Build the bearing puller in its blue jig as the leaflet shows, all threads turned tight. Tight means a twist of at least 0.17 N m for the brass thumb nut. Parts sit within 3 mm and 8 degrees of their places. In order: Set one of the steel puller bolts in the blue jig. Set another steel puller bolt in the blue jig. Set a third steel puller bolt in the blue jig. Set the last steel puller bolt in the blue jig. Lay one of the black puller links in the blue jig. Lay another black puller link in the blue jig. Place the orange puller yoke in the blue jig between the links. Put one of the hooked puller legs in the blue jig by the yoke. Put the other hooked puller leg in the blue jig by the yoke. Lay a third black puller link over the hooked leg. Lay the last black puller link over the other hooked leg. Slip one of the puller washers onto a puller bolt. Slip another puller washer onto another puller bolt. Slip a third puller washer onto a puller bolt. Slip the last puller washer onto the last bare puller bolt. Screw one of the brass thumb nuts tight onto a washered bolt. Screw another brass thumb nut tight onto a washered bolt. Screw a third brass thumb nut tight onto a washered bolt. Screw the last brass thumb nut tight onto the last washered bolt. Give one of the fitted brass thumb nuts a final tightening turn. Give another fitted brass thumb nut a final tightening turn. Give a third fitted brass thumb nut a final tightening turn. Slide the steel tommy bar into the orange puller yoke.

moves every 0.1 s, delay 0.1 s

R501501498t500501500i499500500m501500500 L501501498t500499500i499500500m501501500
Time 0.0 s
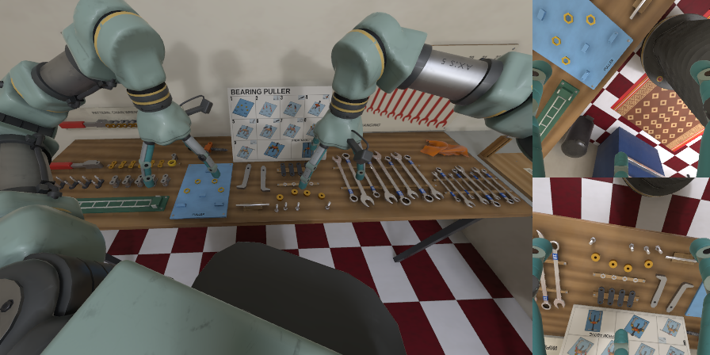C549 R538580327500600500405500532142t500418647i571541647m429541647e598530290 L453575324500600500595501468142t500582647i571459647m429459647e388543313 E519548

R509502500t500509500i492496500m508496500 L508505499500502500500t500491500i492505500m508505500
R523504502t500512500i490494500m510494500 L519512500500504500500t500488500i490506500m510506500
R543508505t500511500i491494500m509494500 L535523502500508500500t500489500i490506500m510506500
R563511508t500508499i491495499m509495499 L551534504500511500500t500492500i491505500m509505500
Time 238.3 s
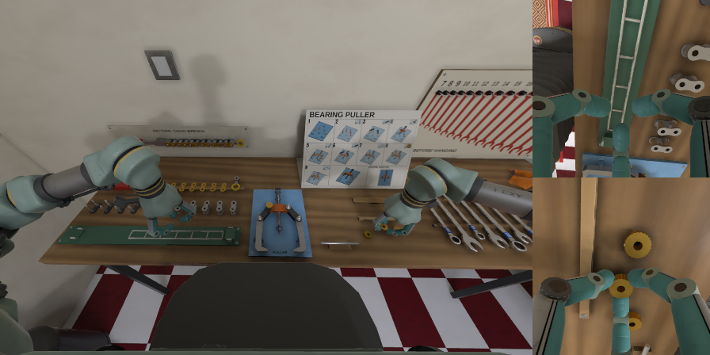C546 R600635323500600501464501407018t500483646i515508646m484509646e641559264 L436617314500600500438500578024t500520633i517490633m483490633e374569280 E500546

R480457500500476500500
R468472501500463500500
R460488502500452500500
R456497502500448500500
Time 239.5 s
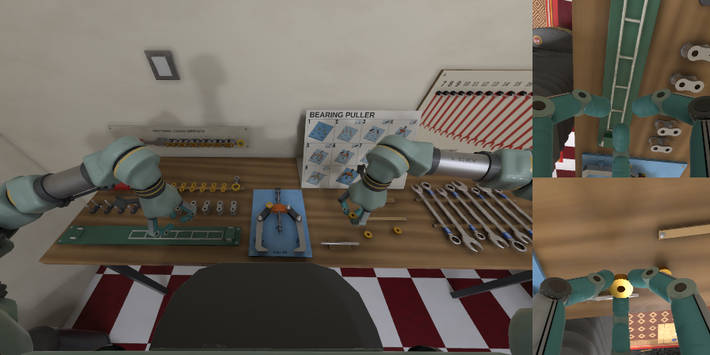C546 R568622325500600500584500445018t500483646i515508646m484509646e628550287 L436617314500600500438500578024t500520633i517490633m483490633e374569280 E500546

R455502502500446501500
R455502502500446501500
R455502502500446501500
R455502502500446500500i479490488m521490488
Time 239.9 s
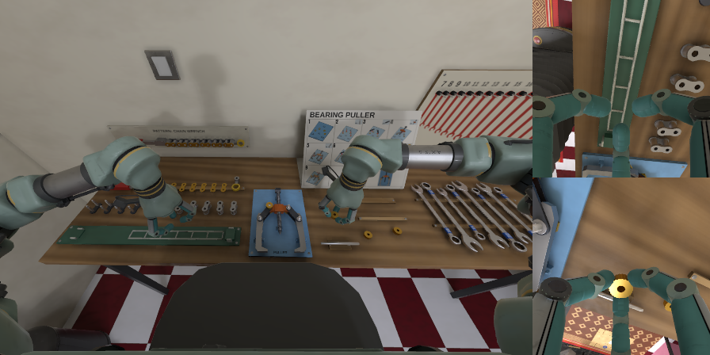C546 R554623326500600500600500501018t500483646i515508646m484509646e618548297 L436617314500600500438500578024t500520633i517490633m483490633e374569280 E500546

R455502502500446500500
R455502502500446500500
R457502501500448501500
R461502501500452501500
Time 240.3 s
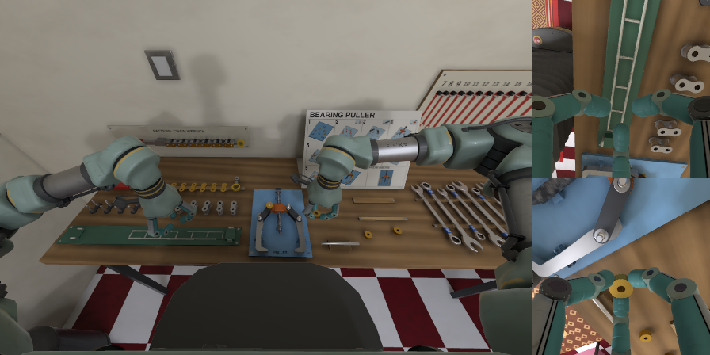C546 R540623327500600500582500557018t500483646i514508646m484509646e606545307 L436617314500600500438500578024t500520633i517490633m483490633e374569280 E500546

R473502500500466501500
R485501499
R495501499501492500500
hold
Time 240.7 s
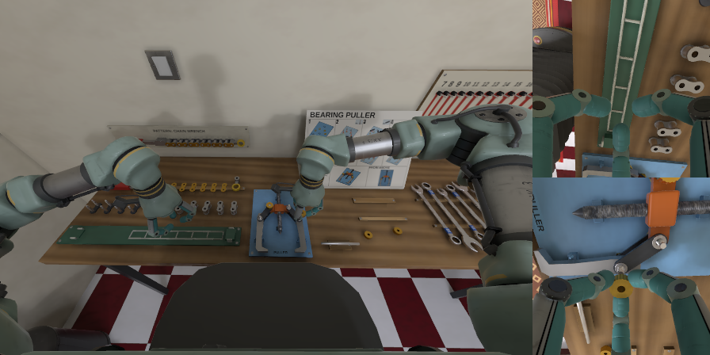C546 R530624327500600499552501585018t500483646i514508646m484509646e596543312 L436617314500600500438500578024t500520633i517490633m483490633e375569280 E500546

hold
R501500498500500500500
R500500498
R499501498
R499503499500500499500
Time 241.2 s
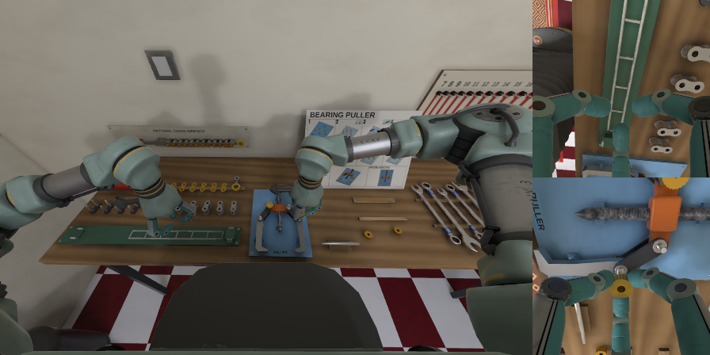C546 R529624327500600500550500587018t500483646i514508646m484509646e596543312 L436617314500600500438500578024t500520633i517490633m483490633e374569280 E500546

R499505498
R500506498
R500507498
R500508498
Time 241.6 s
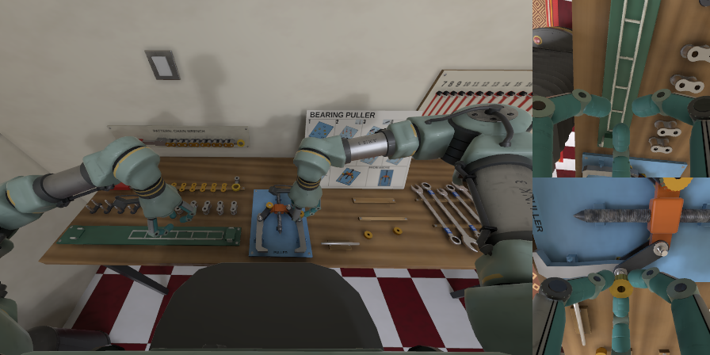C546 R529625327501600500550500587018t500483646i514508646m484509646e595543312 L436617314500600500438500578024t500520633i517490633m483490633e374569280 E500546

R501508498t500515492i480489489m521490488
R501508498
R501506499
hold
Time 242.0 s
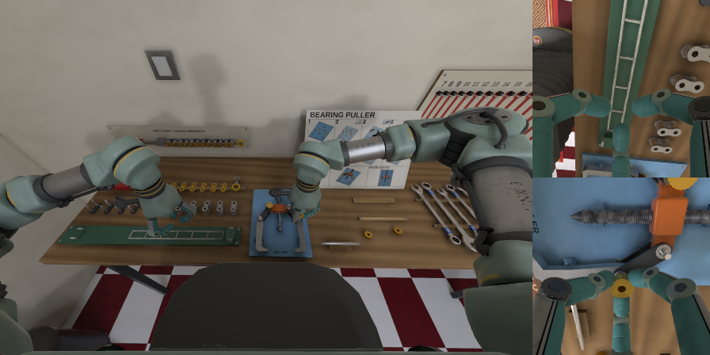C546 R529627327501600500550500587018t500484645i515508647m485510646e594545313 L436617314500600500438500578024t500520633i517490633m483490633e374569280 E500546

R500502499
hold
hold
R501500498501508500500t500513493i480490489m519490489
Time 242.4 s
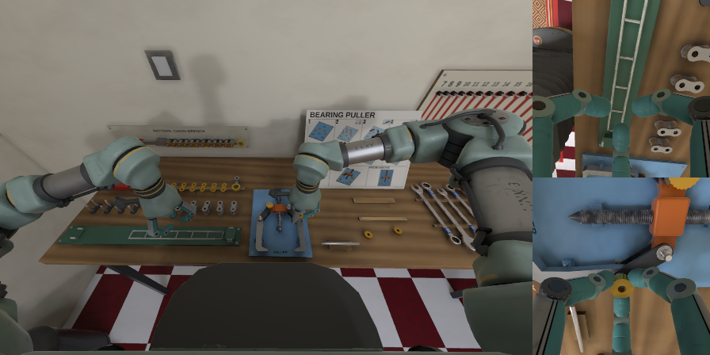C546 R529628328501600500550500587018t500484645i515508647m485510646e594546313 L436617314500600500438500578024t500520633i517490633m483490633e374569280 E500546

R501500498501519500500t500511494i482491490m517491490
R502500498501539500500t500510495i483492491m516491491
R502500498500556501500i484493492m515492492
R501501498500569501500t500509496m514492493
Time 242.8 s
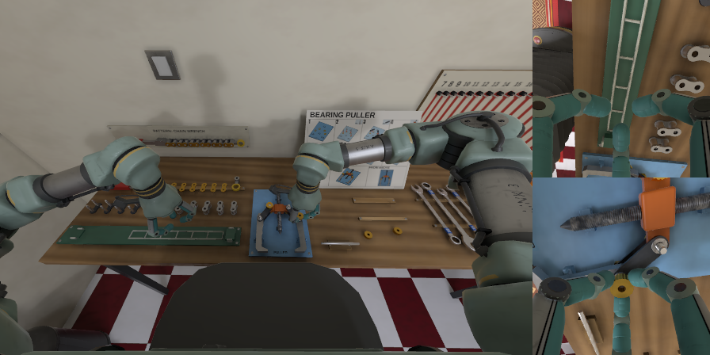C546 R529628328501600500569499573019t500483645i515508647m485510646e595547313 L436617314500600500438500578024t500520633i517490633m483490633e374569280 E500546

R501501498500574501500i485494493
R501500498500577500500m513493493
R501500498500577500500t500509496
R501501498500578500500
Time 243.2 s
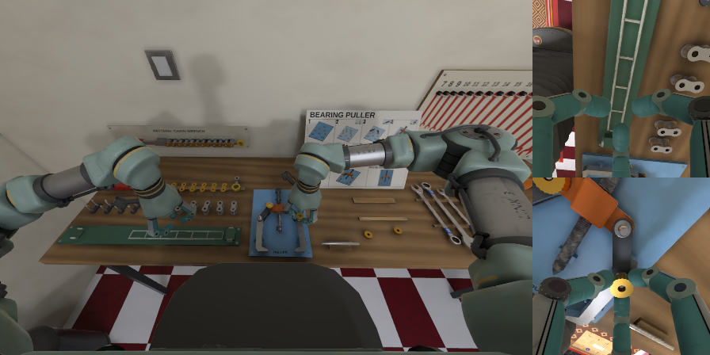C546 R529628328500600500600500503019t500483646i515508647m484510646e597552312 L436617314500600500438500578024t500520633i517490633m483490633e374569280 E500546

R500501498500578500500i486494493
R500500498500578500500
R500501498500578500500t500508496i486495493m512493494
R500501498500578500500
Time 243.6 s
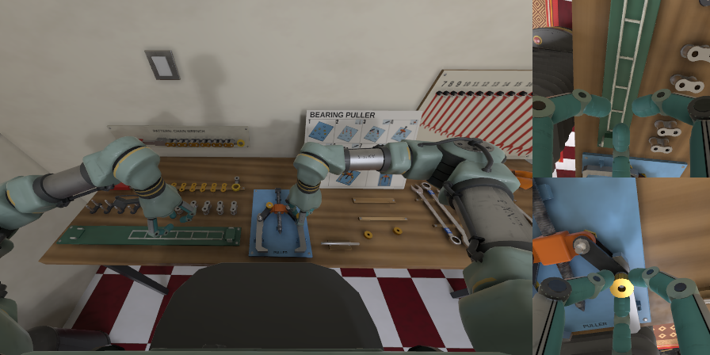C546 R529628327500600500569500427019t500483646i515508647m485510646e598559311 L436617314500600500438500578024t500520633i517490633m483490633e374569280 E500546

R500500498500578500500
R500500498500578500500
R500500498500577500500
R500501498500577500500
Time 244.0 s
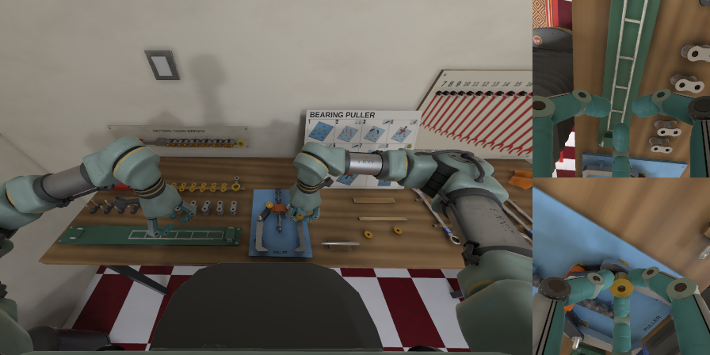C546 R529628327500600500492500400019t500483646i515508647m484510646e598566310 L436617314500600500438500578024t500520633i517490633m483490633e374569280 E500546

R500500499501577500500
R500500499501578500500
R500500499500578500500
R500500499500578500500e492521498
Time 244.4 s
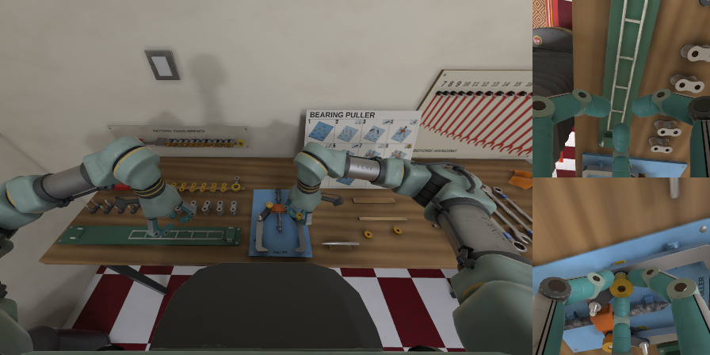C546 R529628327500600500421500439019t500483646i515508647m484510646e598573309 L436617314500600500438500578024t500520633i517490633m483490633e374569280 E500546

R500500499500574500500e495512499
R500500499500555500500
hold
hold
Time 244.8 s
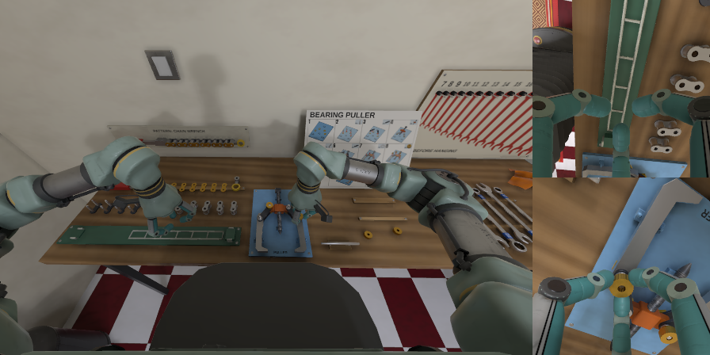C546 R529628327500600500400500507019t500483646i515508647m484510646e597578308 L436617314500600500438500578024t500520633i517490633m483490633e374569280 E500546

hold
hold
hold
Rt500506497i489497495m509494495
R501500498500495500500t500502499i496499499m503498499
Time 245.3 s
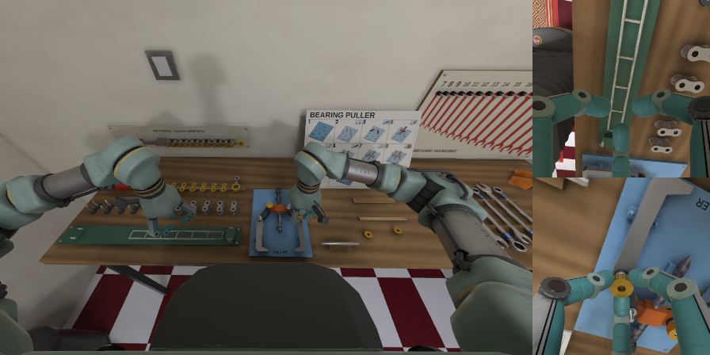C546 R529628328500600500401500514019t500483646i515508647m484510646e597579308 L436617314500600500438500578024t500520633i517490633m483490633e374569280 E500546

R501500498500475500500t500499500i501500500m499500500
R501500498500453500500t500498500i502501500m498501500
R500501499500436500500t500497500i503501500m498502500
R500501499500428500500t500497500i503502500m498502500
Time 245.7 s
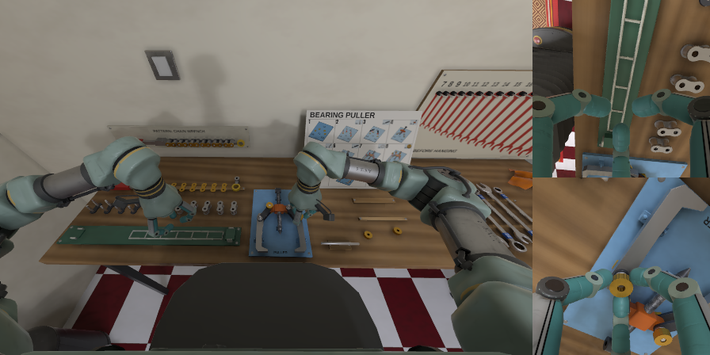C546 R529628327500600500401500485023t500481646i517509647m482510647e597577308 L436617314500600500438500578024t500520633i517490633m483490633e374569280 E500546

R501500499500426500500i502501500
R501500498500424500500i502501500
R501500498500424500500i502501499
R500500498500424500500t500499501m499500500
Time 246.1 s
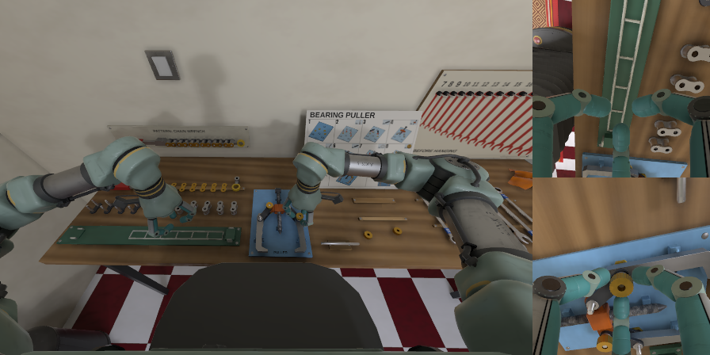C546 R529628328500600500442500419028t500478646i519510647m481511647e598569310 L436617314500600500438500578024t500520633i517490633m483490633e374569280 E500546

R500500498500424500500
R500500498500424500500i500501500
R501500498500423500500t500499500
R501500499500423500500
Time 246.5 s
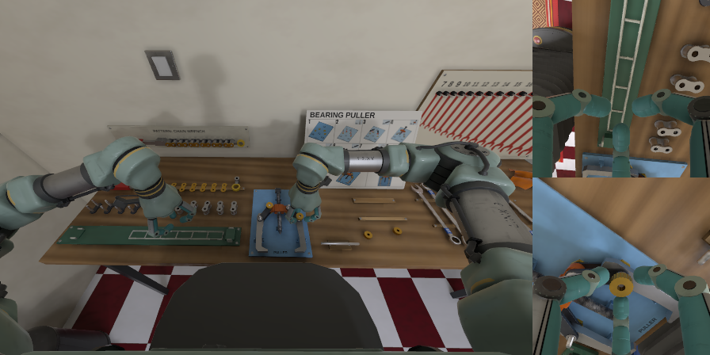C546 R529628327500600500520500402030t500477647i520511646m480511647e598561311 L436617314500600500438500578024t500520633i517490633m483490633e374569280 E500546

R501500499500424500500
R501500498500424500500
R500500498500424500500
R500500498499424500500
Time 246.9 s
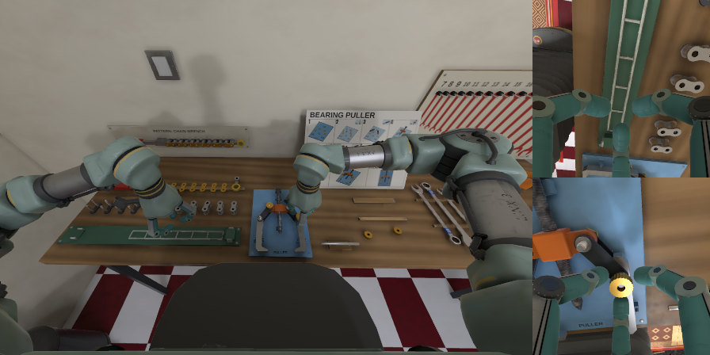C546 R529628328500600500585500448031t500477647i520512646m480511647e597554312 L436617314500600500438500578024t500520633i517490633m483490633e374569280 E500546

R500500498499424500500
R501501499499424500500
R501501499500423500500
R501500499500423500500
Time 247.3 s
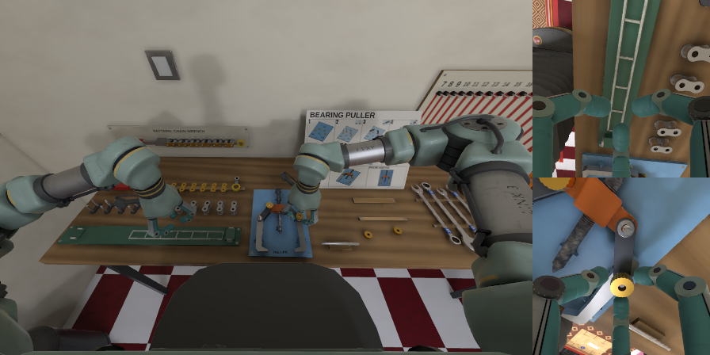C546 R529628327500600500596500527031t500477647i520512646m480511647e595548313 L436617314500600500438500578024t500520633i517490633m483490633e374569280 E500546

R501500498500423500500
R500500498500424500500
R500500498500424500500
R500501498500424500500
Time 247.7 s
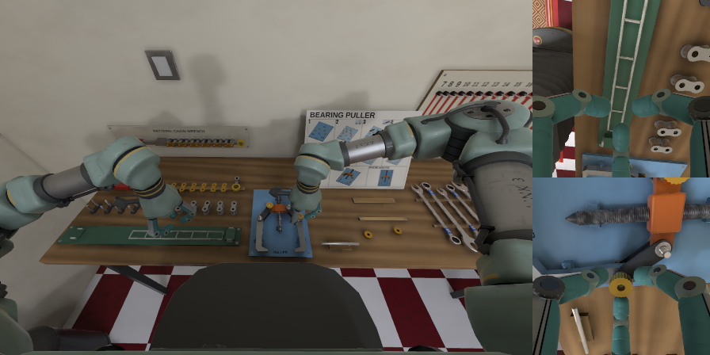C546 R529628328500600500545500589031t500477647i520512646m480511647e593542313 L436617314500600500438500578024t500520633i517490633m483490633e374569280 E500546

R501500498500424500500
R501501498499423500500
R501500498500423500500
R501501498500427500500
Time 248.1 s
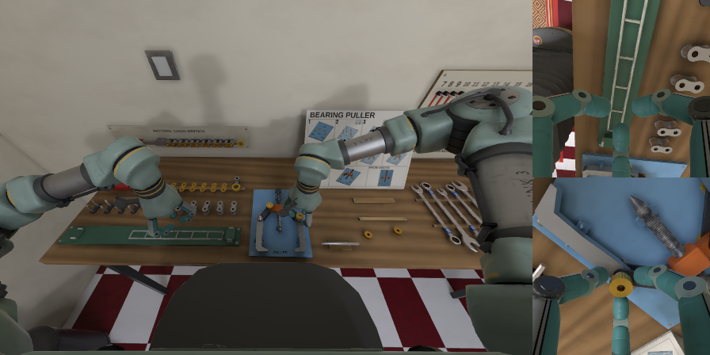C546 R529628327500600500466500594031t500477647i520512646m480511647e591537313 L436617314500600500438500578024t500520633i517490633m483490633e374569280 E500546

R501500499500447500500
R500500498500469500500
hold
hold
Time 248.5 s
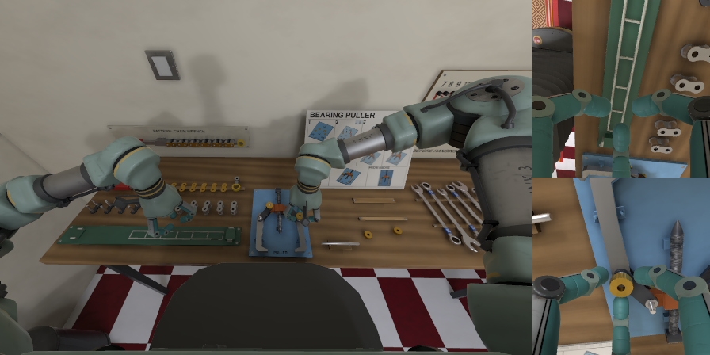C546 R529628328500600500421500562031t500477647i520512646m480511647e590534313 L436617314500600500438500578024t500520633i517490633m483490633e374569280 E500546

R501501498
hold
Rt500504500i497498500m504498500
R501501498500501500500t500505500i496498500m505497500
R501500498500502500500t500505500i496498500
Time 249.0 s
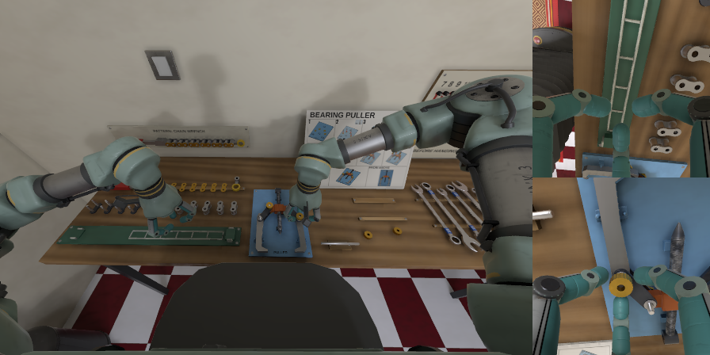C546 R529628327500600500420500560030t500477647i520512646m480511647e589533313 L436617314500600500438500578024t500520633i517490633m483490633e374569280 E500546

R500500498500504500500t500505500i496497500m505497500
R500500498500509500500t500501500i496497500m501500499
R500501498500528500500t500503498i496498498m505497497
R501501499500549500500t500507497i492496496m510494495
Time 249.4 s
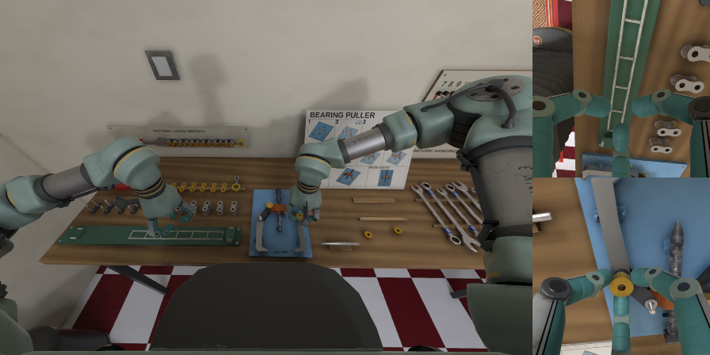C546 R529628327500600500422500563022t500481647i517510647m484510648e590534313 L436617314500600500438500578024t500520633i517490633m483490633e374569280 E500546

R501501499500565500500t500508496i492496495m510494495
R501500499500573500500
R501500498500576500500i491497496m508494496
R500500498500577500500m507493496
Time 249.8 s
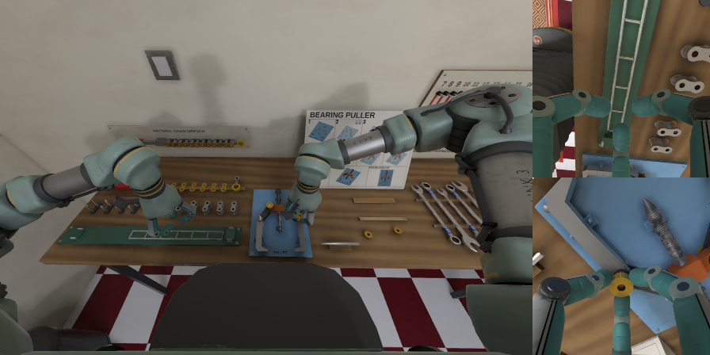C546 R529628327500600500470500595020t500482646i517508646m485510646e591537313 L436617314500600500438500578024t500520633i517490633m483490633e374569280 E500546

R500500498500578500500t500508497i489497495m508492495
R500500498501578500500i488496495m510491495
R501500498501578500500t500509496i487495494m511491494
R501500498501577500500
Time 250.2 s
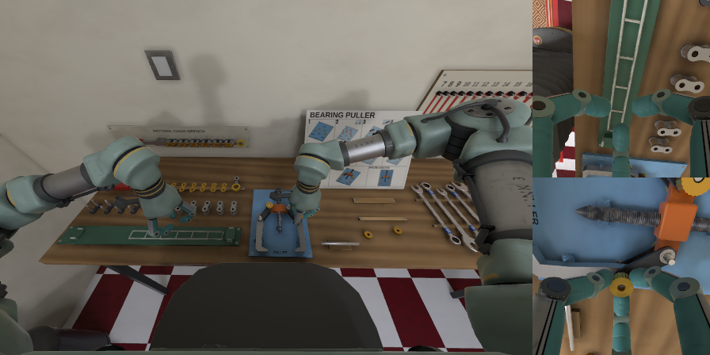C546 R529628327500600500550500586020t500482646i516509646m485509646e593542313 L436617314500600500438500578024t500520633i517490633m483490633e374569280 E500546

R501501498500577500500
R500500498500577500500
R500500499500578500500
R500500499500578500500
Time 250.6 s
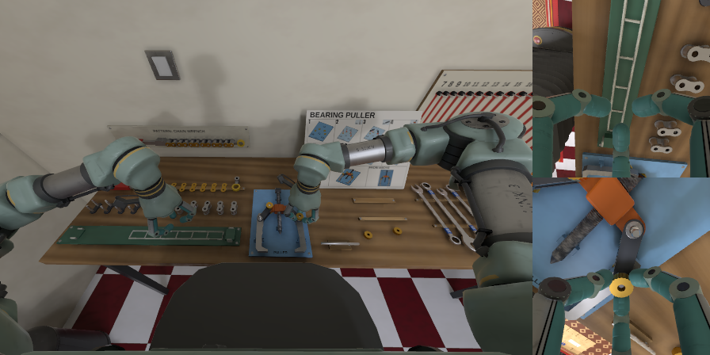C546 R529628327500600500598500521020t500482646i516509646m485509647e595548312 L436617314500600500438500578024t500520633i517490633m483490633e374569280 E500546

R500500499500578500500
R501500499501577500500
R501500498501577500500
R501500498501577500500
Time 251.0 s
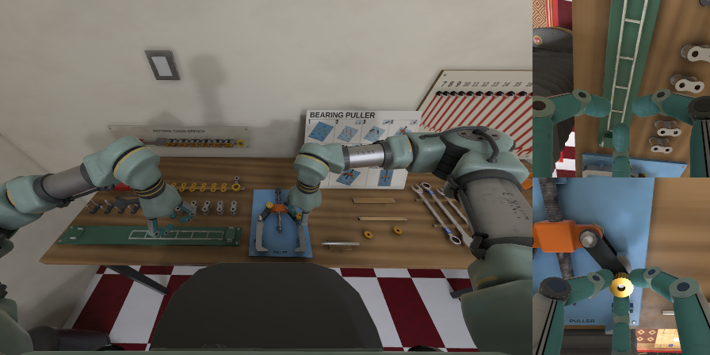C546 R529628328500600500581500442020t500482646i516509646m485509647e597554312 L436617314500600500438500578024t500520633i517490633m483490633e374569280 E500546

R500500498500578500500
R500501498500578500500
R500500498500578500500
R501500498500577500500
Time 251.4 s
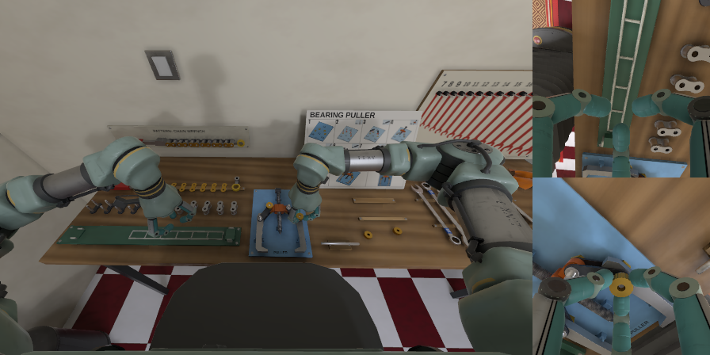C546 R529629327500600500512500401020t500482646i516509646m485509647e598561311 L436617314500600500438500578024t500520633i517490633m483490633e374569280 E500546

R501500498500577500500i487496494m511490494
R501500498500577500500
R500500498500577500500
R500501499500578500500
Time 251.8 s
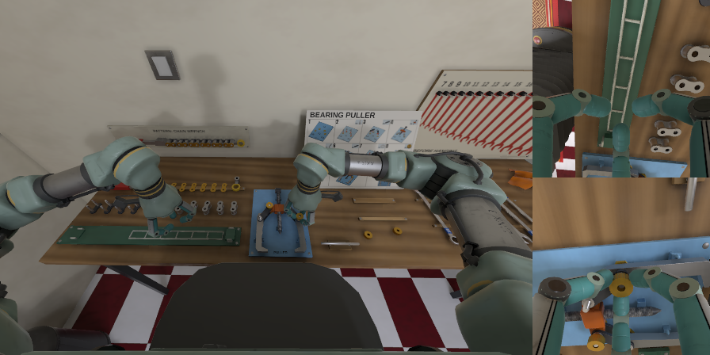C546 R529629327500600500434500424020t500482646i515509646m484509647e598568310 L436617314500600500438500578024t500520633i517490633m483490633e374569280 E500546

R500501499500578500500
R500500499500578500500t500506497i492497496m508493495
R500500498500577500500t500507497i491496496m509492495
R501500498500573500500t500509496i490495495m510492494
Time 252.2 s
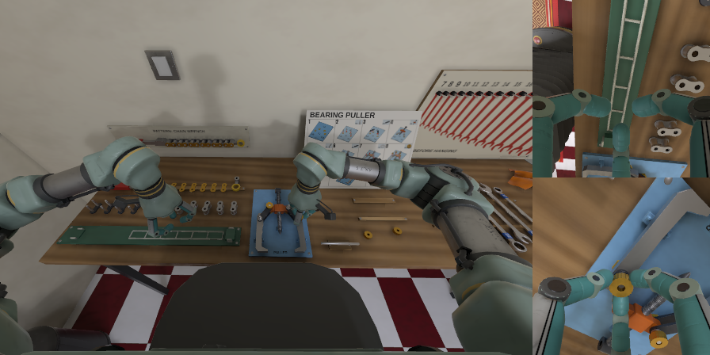C546 R529629328500600500400500498020t500482646i515509646m484508647e597576309 L436617314500600500438500578024t500520633i517490633m483490633e374569280 E500546

R501500498500554500500t500508497i491496496m509493495
R501500498500532500500
Rt500507497i492497496m508493495 L501500498
hold
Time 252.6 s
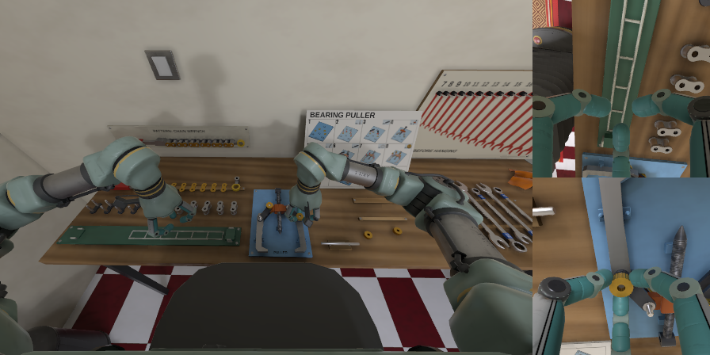C546 R529629327500600500419500559020t500482646i516509646m484508647e596582307 L436617314500600500438500578024t500520633i517490633m483490633e374569280 E500546

hold
R500500499m508493496
Rt500505498i494498497m506495497
R500500499500499500500t500502499i498499499m502498499
R500500499500494500500t500499500i501500500m499500500
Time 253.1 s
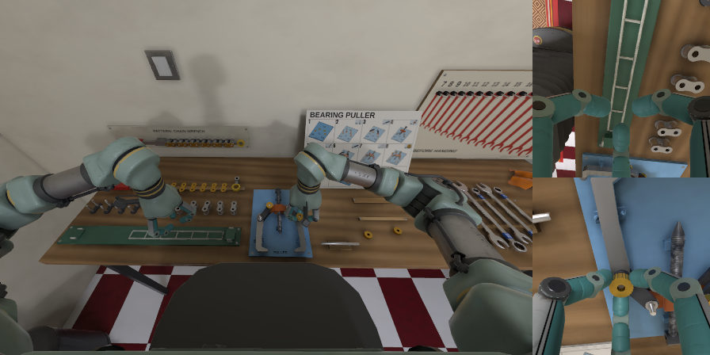C546 R529629327500600500422500562020t500482646i516509646m484509647e596582307 L436617314500600500438500578024t500520633i517490633m483490633e374569280 E500546

R500500498500475500500t500498500i502501500m498501500
R500500498500453500500t500497500i503502500m497502500
R501500498500435500500t500497500
R501500499500427500500i501501500
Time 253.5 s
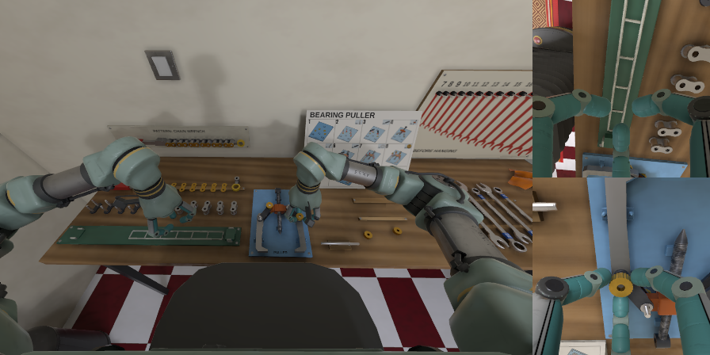C546 R529629327500600500411500545025t500479647i518510646m482510647e596580308 L436617314500600500438500578024t500520633i517490633m483490633e374569280 E500546

R501500499500424500500i501501500m498501500
R501500499500423500500
R500500498500423500500
R500500498500423500500
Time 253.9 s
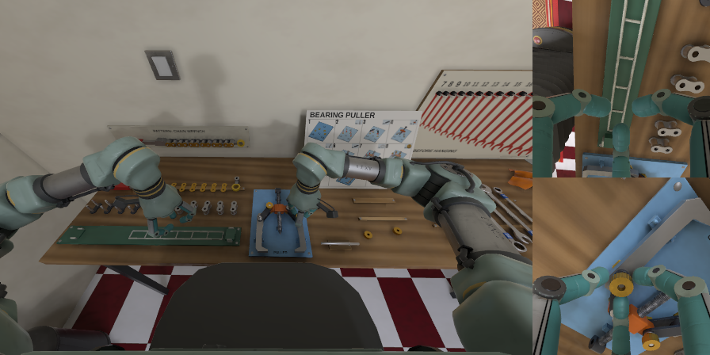C546 R529629328500600500406500467029t500477647i520511646m480511647e598572309 L436617314500600500438500578024t500520633i517490633m483490633e374569280 E500546

R500500498500423500500
R501500499500423500500
R501500499500423500500
R501500499500423500500
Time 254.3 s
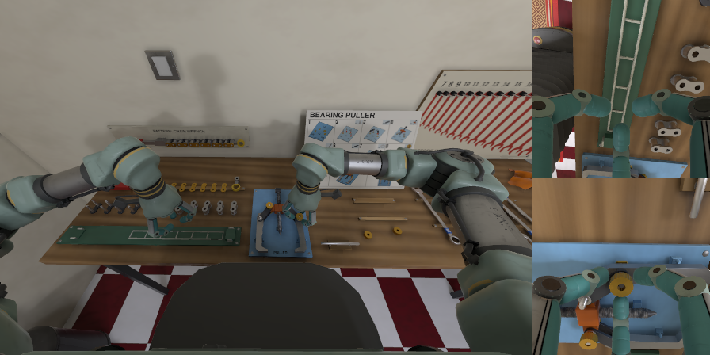C546 R529629327500600500461500408030t500477647i520511646m480511647e598564311 L436617314500600500438500578024t500520633i517490633m483490633e374569280 E500546

R500500498500423500500
R500500498500423500500
R500500498499423500500
R501500498499423500500
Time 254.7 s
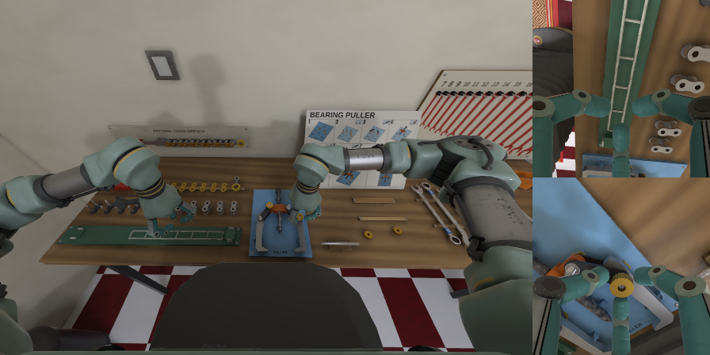C546 R529629328500600500541500409030t500477647i520511646m480511647e597557312 L436617314500600500438500578024t500520633i517490633m483490633e374569280 E500546

R501501498500423500500
R501501498500423500500
R500500499500422500500
R500500499500422500500
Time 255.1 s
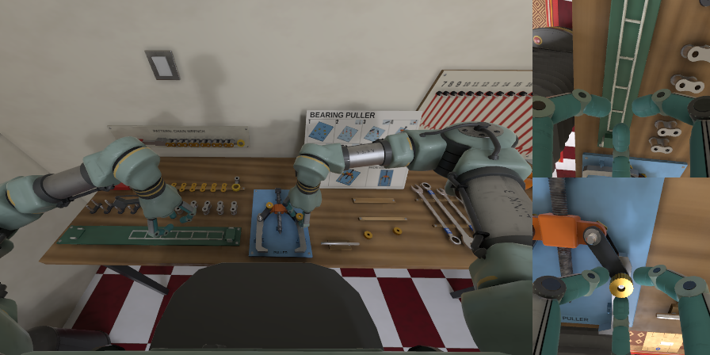C546 R529629327500600500595500469030t500477647i520511646m480511647e596551312 L436617314500600500438500578024t500520633i517490633m483490633e374569280 E500546

R500500499500423500500
R501500498500423500500
R501500498500423500500
R501500498499423500500
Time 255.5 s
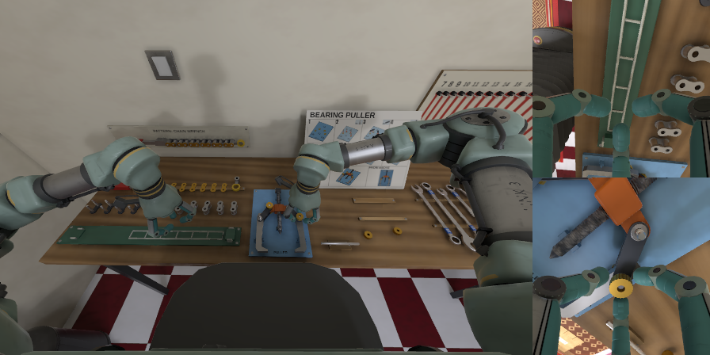C546 R529629328500600500587500549030t500477647i520512646m480511647e594544313 L436617314500600500438500578024t500520633i517490633m483490633e374569280 E500546

R501501498499423500500
R501501499500423500500
R501501499500422500500
R500500498500422500500
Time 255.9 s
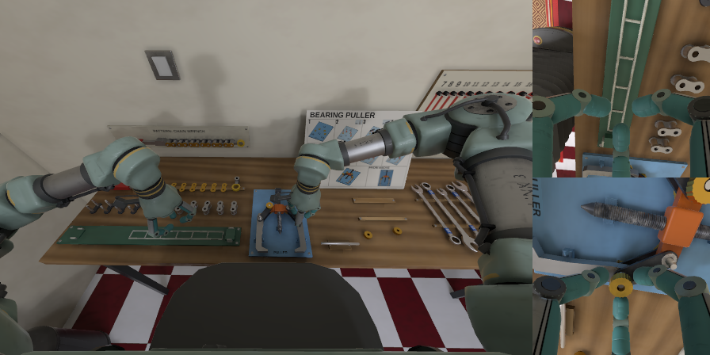C546 R529629327500600500522500598030t500477647i520512646m480511647e592539313 L436617314500600500438500578024t500520633i517490633m483490633e374569280 E500546

R500500498500422500500
R500500498500427500500
R501500498500446500500
hold
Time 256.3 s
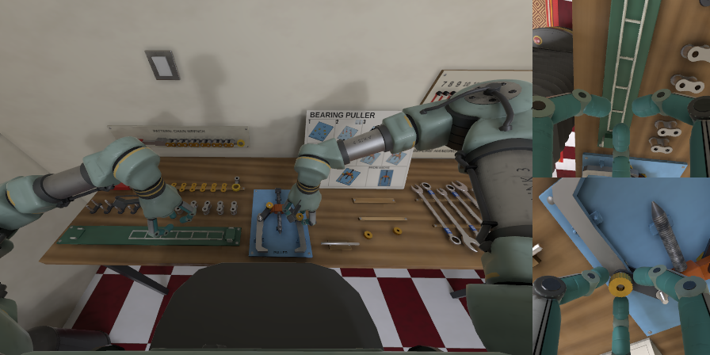C546 R529629328500600500443500582030t500477647i520512646m480511647e590534313 L436617314500600500438500578024t500520633i517490633m483490633e374569280 E500546

R501500498500486500500
R501501498
hold
hold
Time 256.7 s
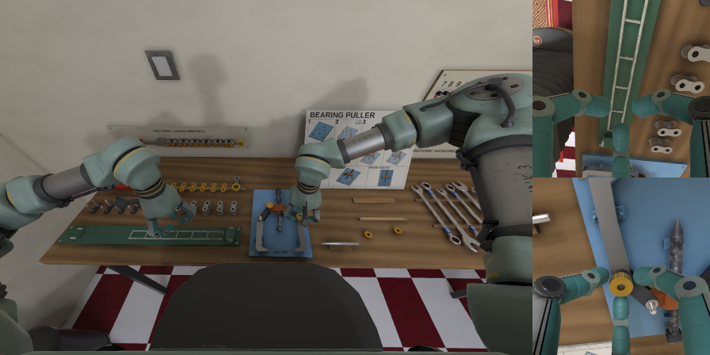C546 R529628327500600500422500563030t500477647i520512646m480511647e589533313 L436617314500600500438500578024t500520633i517490633m483490633e374569280 E500546

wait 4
R501501497
hold
hold
R501501498
hold
hold
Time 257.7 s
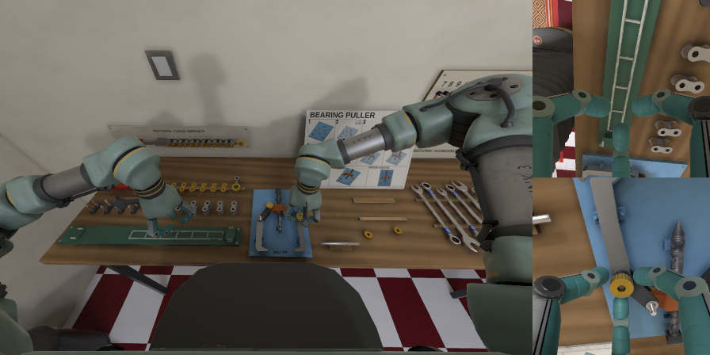C546 R529629327500600500422500563030t500477647i520512646m480511647e589533313 L436617314500600500438500578024t500520633i517490633m483490633e374569280 E500546

R501500498500502500500t500505500i497498501m505498500
R501500498500503500500
R501500498500505500500t500505500m505497500
R501501498500509500500t500505500i495497500m505497500
R501501498500527500500t500501500i495497500m501499500
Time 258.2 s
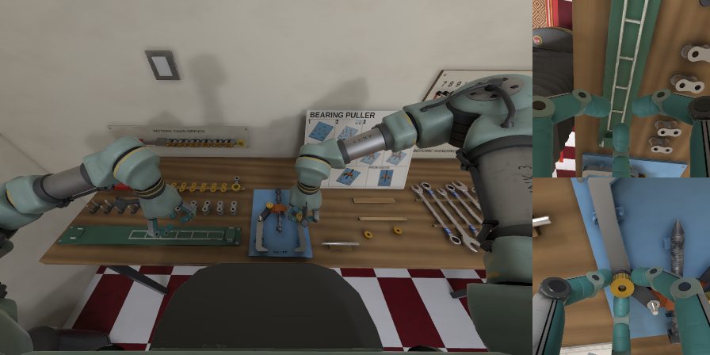C546 R530629327500600500424500566023t500482647i518510647m483510647e589533313 L436617314500600500438500578024t500520633i517490633m483490633e374569280 E500546

R501501498500547500500t500503499i495497498m505497498
R501501498500564500500t500507497i491495495m509494495
R501501499500572500500t500511495i487494492m514491492
R501501498500576500500t500507496i491497495m509493494
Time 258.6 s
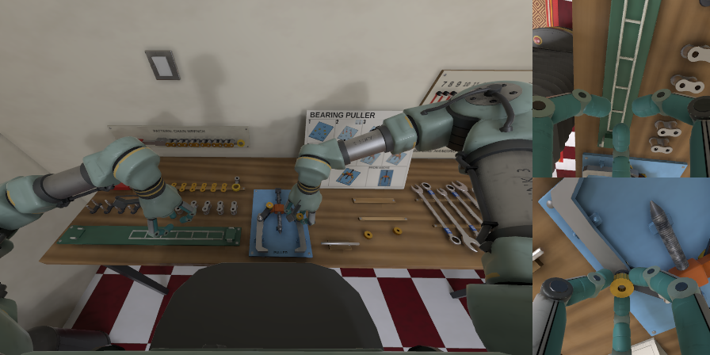C546 R530629327500600500464500593020t500483647i517508647m485510647e591535313 L436617314500600500438500578024t500520633i517490633m483490633e374569280 E500546

R501501499501576500500m508493495
R500500498501577500500
R501500498501577500500t500508497i489497495m509492495
R501500498500577500500t500509496i488496495m510492494
